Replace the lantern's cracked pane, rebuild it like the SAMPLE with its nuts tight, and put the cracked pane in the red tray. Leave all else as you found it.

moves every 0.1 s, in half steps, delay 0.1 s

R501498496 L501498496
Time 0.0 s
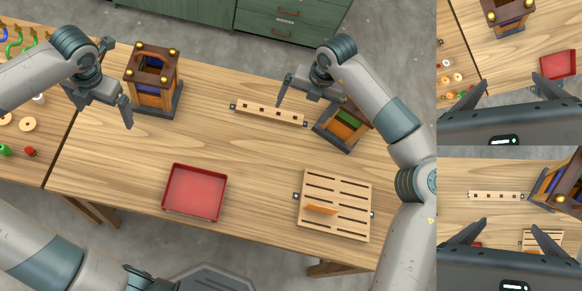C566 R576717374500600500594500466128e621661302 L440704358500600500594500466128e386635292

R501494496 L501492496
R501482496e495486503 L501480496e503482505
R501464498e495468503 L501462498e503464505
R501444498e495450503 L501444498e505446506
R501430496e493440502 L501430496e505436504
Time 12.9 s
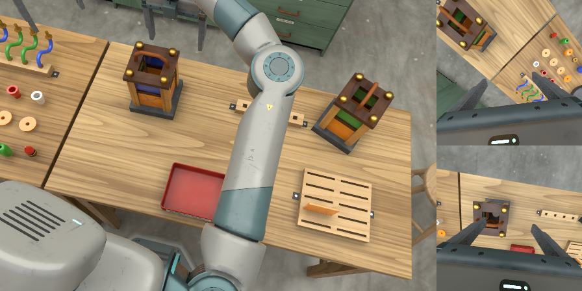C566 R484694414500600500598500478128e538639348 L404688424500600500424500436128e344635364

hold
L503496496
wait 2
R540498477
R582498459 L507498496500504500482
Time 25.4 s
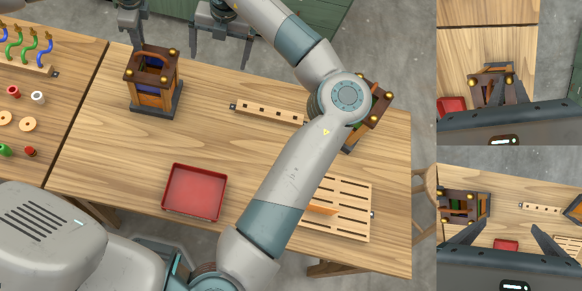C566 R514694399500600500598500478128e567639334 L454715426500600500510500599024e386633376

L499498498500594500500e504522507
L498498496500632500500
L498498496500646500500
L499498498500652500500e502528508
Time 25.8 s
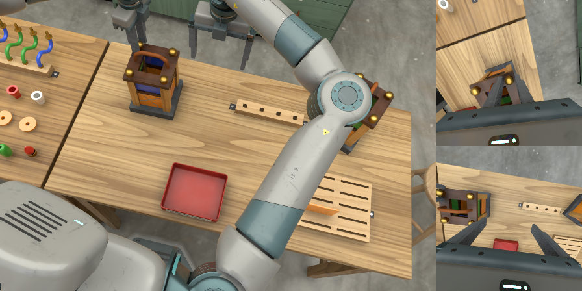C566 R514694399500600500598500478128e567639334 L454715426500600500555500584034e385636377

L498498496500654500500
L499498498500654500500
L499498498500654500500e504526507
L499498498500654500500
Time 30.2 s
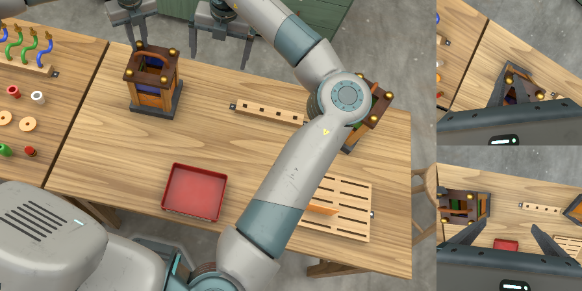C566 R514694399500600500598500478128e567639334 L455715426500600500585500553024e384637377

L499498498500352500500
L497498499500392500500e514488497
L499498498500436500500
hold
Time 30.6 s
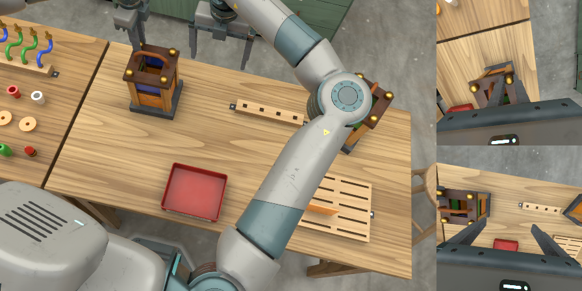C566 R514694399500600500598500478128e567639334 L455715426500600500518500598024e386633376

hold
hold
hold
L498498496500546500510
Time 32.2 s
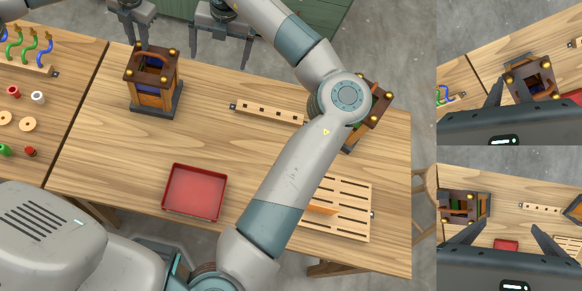C566 R514694399500600500598500478128e567639334 L454715426500600499584500446034e383642378

L500498496502656499500e505520506
L498498496502654499500
L499498498500654500500e508512503
L499498498500654500500
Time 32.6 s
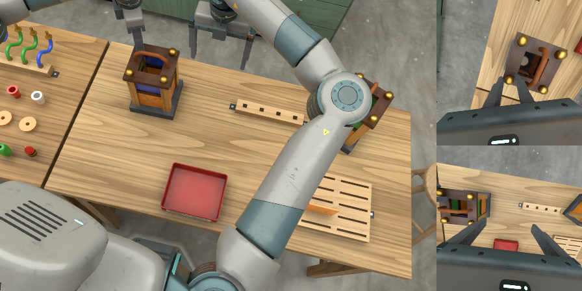C566 R514694399500600500598500478128e567639334 L454715426500600500506500400034e383645379

L499498498500654500500
L501498497502654499500
L499498498502654499500e507518505
L498498496500656500500
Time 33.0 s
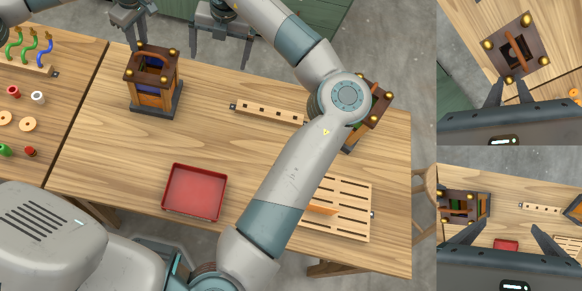C566 R514694399500600500598500478128e567639334 L454715426500600500430500428034e382648379

L499498498500656500500e507508501
L499498498500656500500
L501498497502648499500
L501498497502608499500
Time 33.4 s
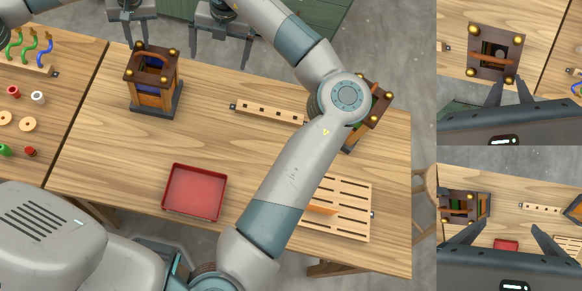C566 R514694399500600500598500478128e567639334 L454715426500600500400500504034e383649379

L498498496500556500466
L498498496500480500500
L499498498500418500500e509494500
L499498498500376500500
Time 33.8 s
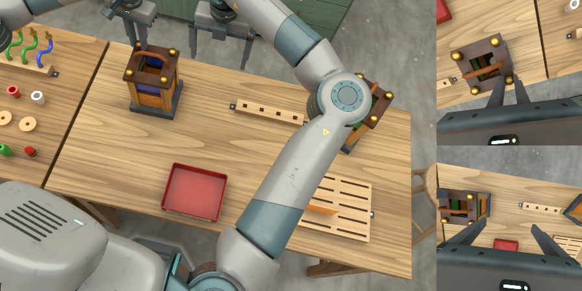C566 R514694399500600500598500478128e567639334 L454715426500600500404500529024e382650379

L499498498500356500500
L499498498500348500500e509492500
L499498498500346500500
L499498498500346500500e508486498
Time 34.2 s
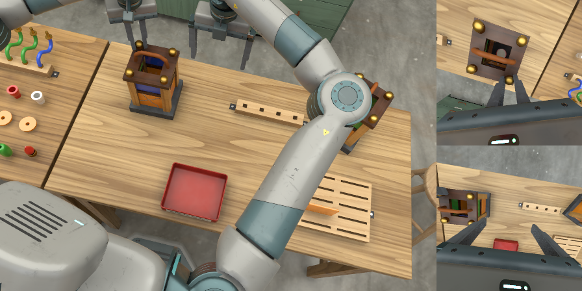C566 R514693399500600500598500478128e567639334 L454715426500600500411500455024e383648379

L499498498500346500500
L499498498500344500500
L499498498500344500500e511488499
L499498498500344500500
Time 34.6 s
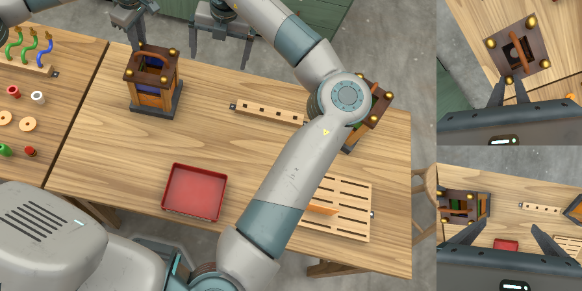C566 R514694399500600500598500478128e567639334 L455715426500600500463500407024e383646379

L498498496500346500500
L498498496500346500500e511486499
L498498496500346500500
L499498498500344500500
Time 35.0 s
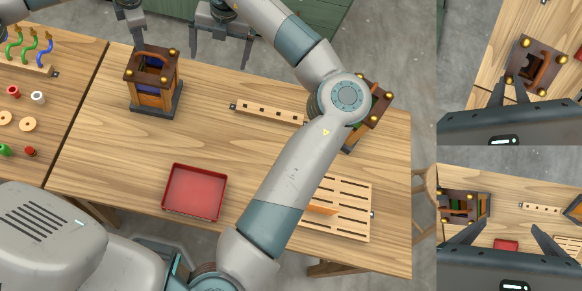C566 R514694399500600500598500478128e567639334 L454715426500600500544500410024e383644378

L499498498500344500500e515484499
L499498498500344500500
L499498498500346500500
L498498496500346500500e514482497
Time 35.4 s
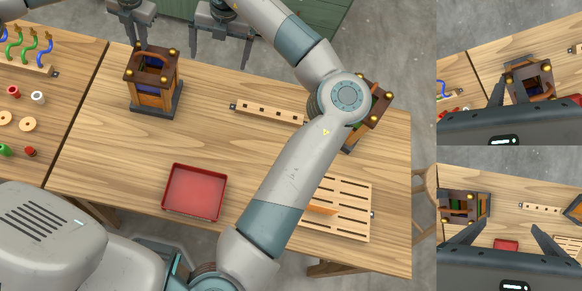C566 R514694399500600500598500478128e567639334 L455715426500600500596500473024e383641378

L498498496500346500500
L498498496500344500500
L499498498500344500500e516480496
L499498498500344500500
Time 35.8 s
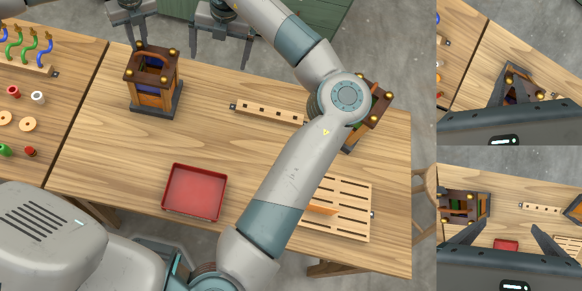C566 R514694399500600500598500478128e567639334 L454715426500600500585500553024e384638377

L499496498500352500500
L499494498500392500500
L499490498500438500500
L499490498
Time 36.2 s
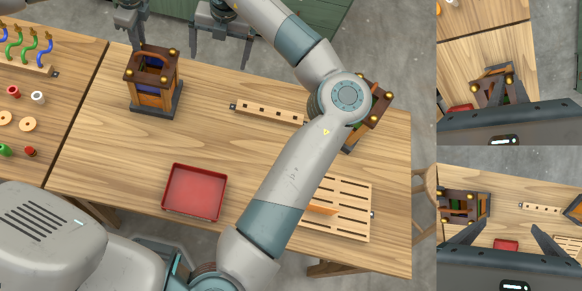C566 R514694399500600500598500478128e567639334 L454715426500600500522500597024e386634376

hold
hold
hold
hold
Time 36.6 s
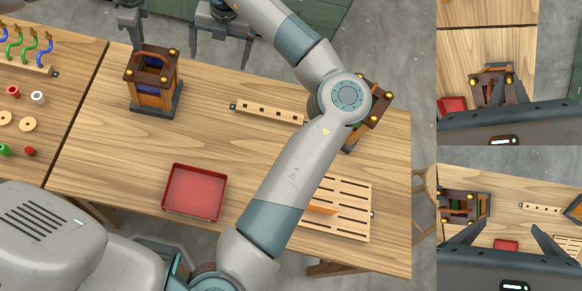C566 R514694399500600500598500478128e567639334 L454714426500600500511500599024e386634376

L489468496500510500500e500488496
R496498497500506500493 L475444495500526500500e487476491
R487498496500540500500 L446448491500560500500e456482489
R475500495500582500492 L424474487500594500500e431504492
R463500494500616500500 L415520487500616500500e421532499
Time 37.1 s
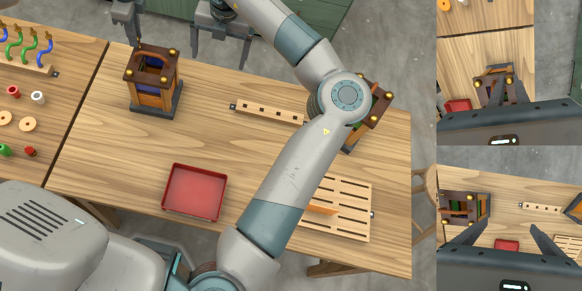C566 R513694399500600500596500473121e567638334 L451708426500600500523500597024e383630375

R457502495500634500493 L419556490500628500500e426552504
R456502493500640500500 L428582491498632501500e436564506
R458502492500644500492 L438594493498634501500e445570506
R458500492502644499500 L442600491500634500500e449572506
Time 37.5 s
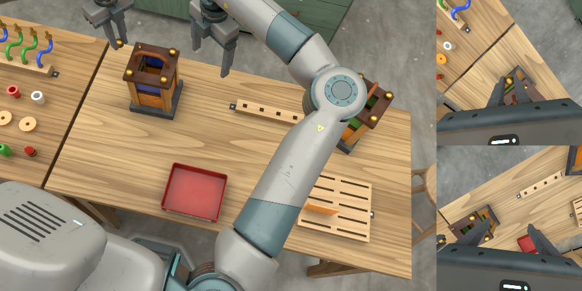C566 R507694399500600500552500414098e563635336 L437716424500600500583500556024e367639374

R458500492500646500492 L444604490500634500500e453574504
R456500493501646502500 L444604490500634500500e455572500
R458500492501646502493 L444604490500634500500e456572498
R458502492501646502500 L444604490500634500500e463570498
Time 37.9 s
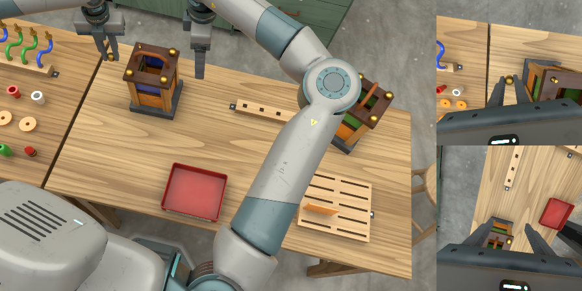C566 R501694398500600500486500401090e560632336 L430730423500600500600500496024e361647375

R458502492500646500492 L446602491500634500500e464570496
R458500492500646500500 L449596492500622500500e470560495
R459500494500646500492 L458588492502606499500
R459500494500646500500 L467576492502582499500
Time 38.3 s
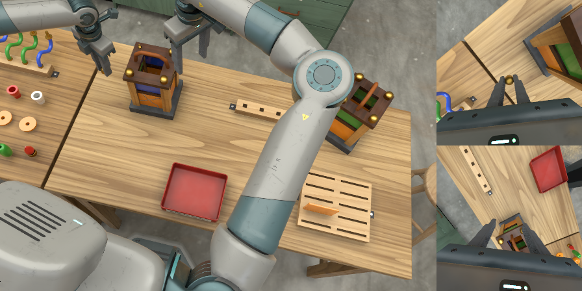C566 R494695397500600500420500441075e555627337 L421747422500600499573499431024e355657374

R459500494500646500493 L477568494503562501500
R458502492500646500500e455466505 L484562495501540502500
R459502494500646500492e453462501 L490556498501524502500
R460502491502646499500 L496540497500512500500
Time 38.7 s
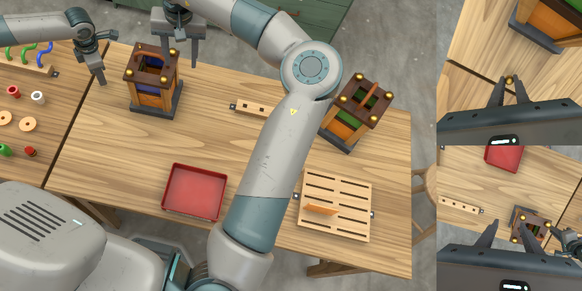C566 R486695396500600500403500525052e547620337 L416760422500600500540500408024e352665373

R460500491502646499492 L499522498
R458500492500646500500
R461502493501644502496
R465514493501626502500
